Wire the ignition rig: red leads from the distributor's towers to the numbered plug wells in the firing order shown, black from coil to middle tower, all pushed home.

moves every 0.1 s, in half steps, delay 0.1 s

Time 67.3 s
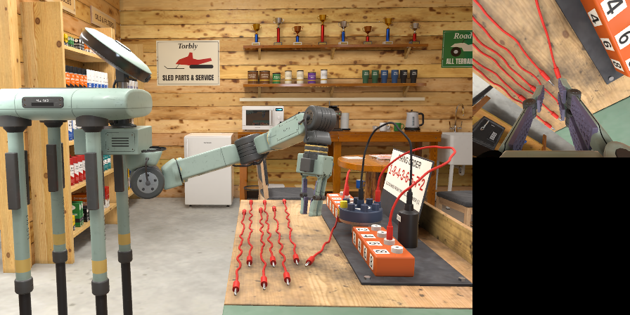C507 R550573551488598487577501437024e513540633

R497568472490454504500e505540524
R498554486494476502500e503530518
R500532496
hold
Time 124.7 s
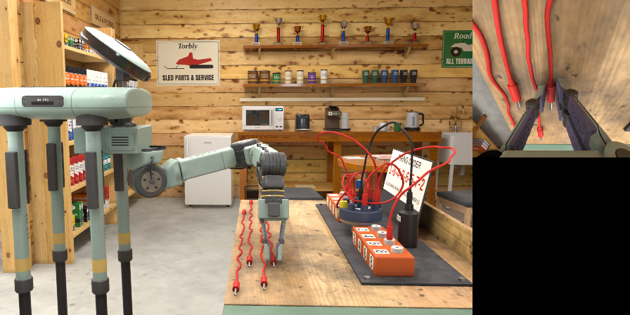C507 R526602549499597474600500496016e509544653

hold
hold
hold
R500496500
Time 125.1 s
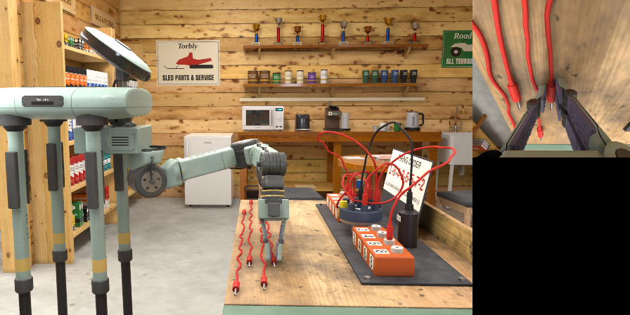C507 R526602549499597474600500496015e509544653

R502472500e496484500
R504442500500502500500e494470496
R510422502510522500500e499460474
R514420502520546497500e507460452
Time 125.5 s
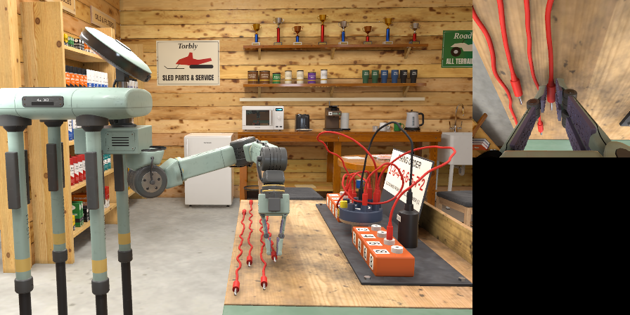C507 R526596549499597474600500496015e508541653

R520424499524560495500e510462436
R526432499524566491500e508464434
R534442501522568489500e506472438
R540452501520570487500e502476446
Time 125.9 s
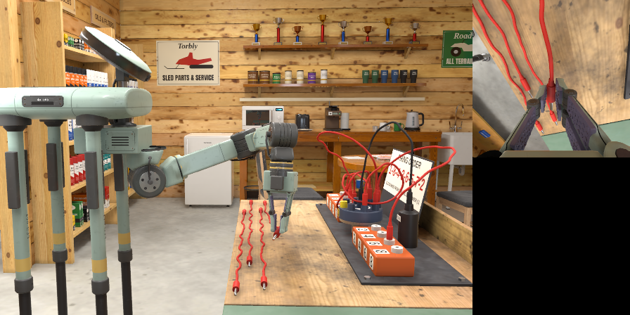C507 R530581549495599489591500459015e510534642

R546464501516570486500e501480456
R550472499514568484500
R550480499513566480500
R548486499513566476500
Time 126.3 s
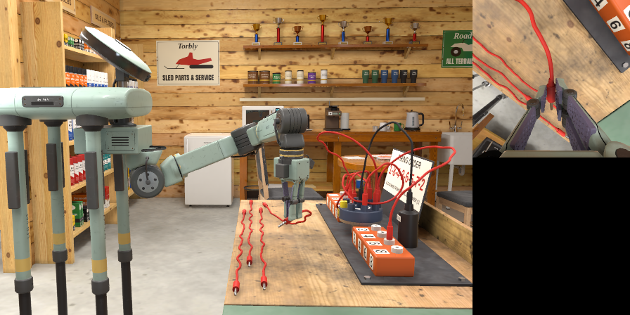C507 R538573549501600501566500425015e510530632

R546490501513564470500e494486502
R544492501511562466500e491484518
R544494501507558460500e489488536
R542496499503558456500e497514548
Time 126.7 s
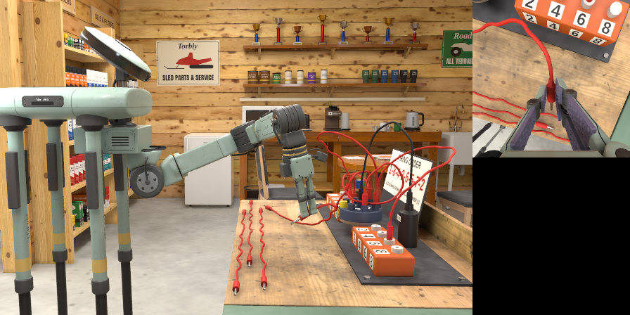C507 R549570549524597505521500402015e510528631

R544494499499554450500e502534562
R546494499492548446500
R548494501488542444500
R550496503484534440500
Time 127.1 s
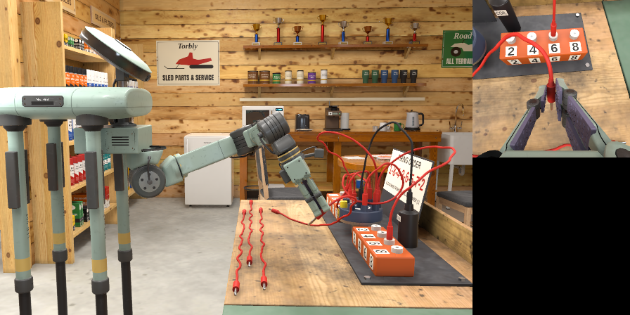C507 R558569549555583490483500401015e509532643

R556498504482520438500
R562502506480504439500
R566504510484478446500
R570508516489456456500
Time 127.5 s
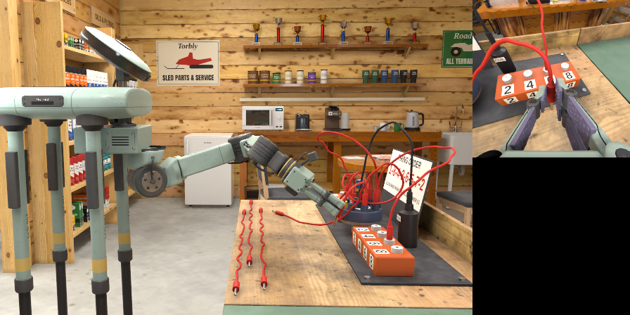C507 R569568550581552473468500405015e507541656

R573510518495438468500
R571510520499434478500
R571508520500444486500
R575508522500460492500
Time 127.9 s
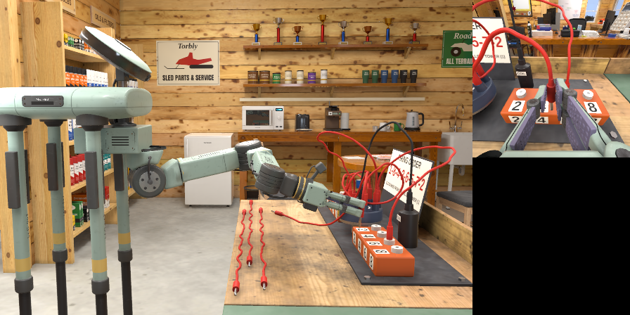C507 R583570553595530503503500400015e513545641

R569506520500478498500
R557502518
R534502511
hold
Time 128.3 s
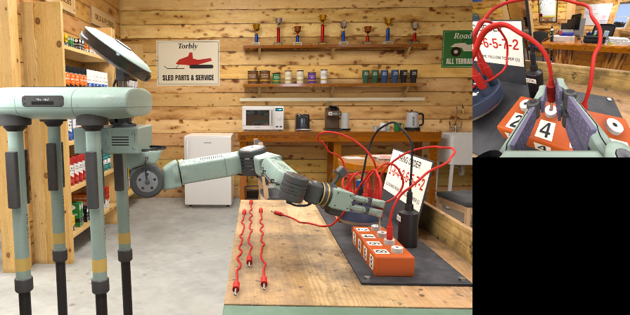C507 R597571557594527521522500402015e515548631

hold
hold
hold
R500508500
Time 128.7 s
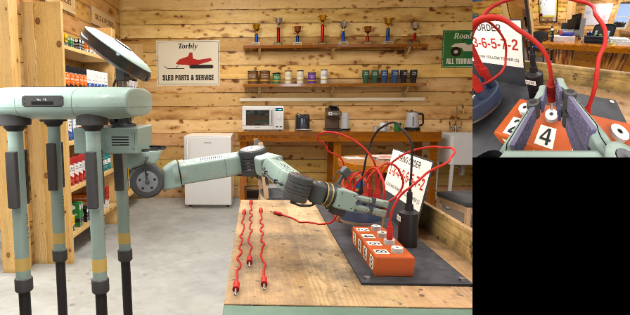C507 R599571557594527521522500402015e515548631

R500518498
R500526498
R500528500
R500532500
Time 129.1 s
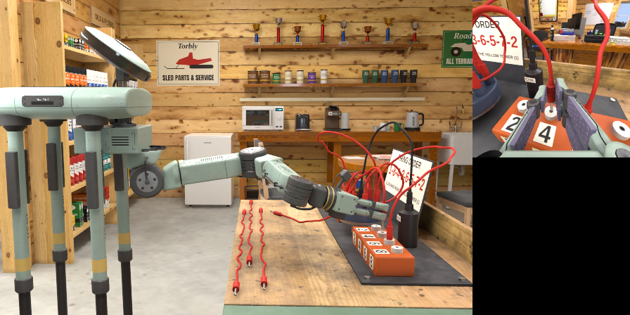C507 R599575557594527521522500402015e516550631

R500538500
R500540500e502514496
R500548498e502516496
R500548500e502518498
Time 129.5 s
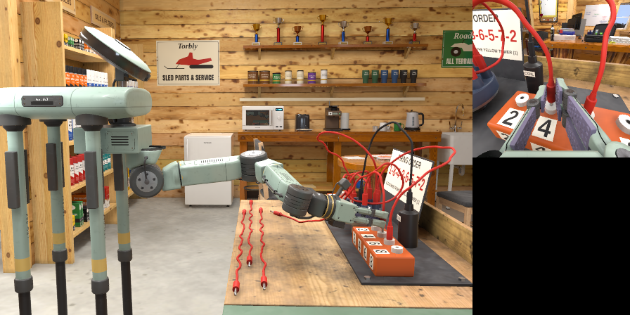C507 R599579557595525521522499402015e516553630

R502554500e502518498
R504546500500500506500e500516502
R502538500
R502528500
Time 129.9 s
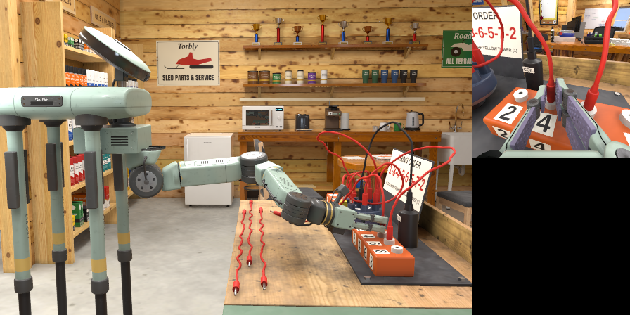C507 R598583557595523521522499402015e516555630

R502516500
R502504500
R502494500
R502492500
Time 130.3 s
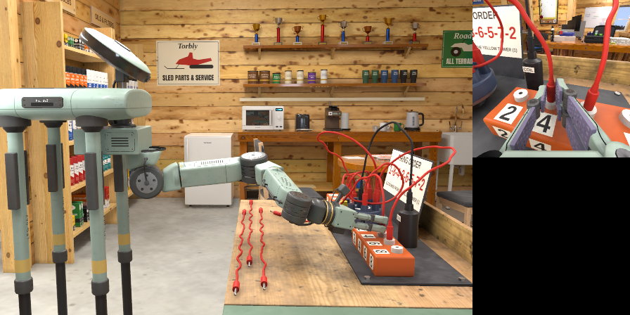C507 R598583557595524521522500402015e516554630

hold
hold
R500500500
hold
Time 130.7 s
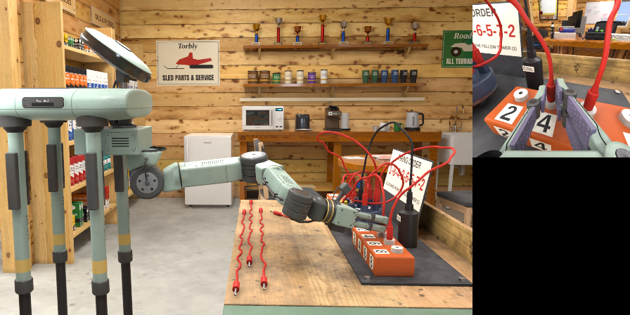C507 R599583557594527521522500402015e516554630

hold
hold
R500500500500500500510
R500500500500500500509
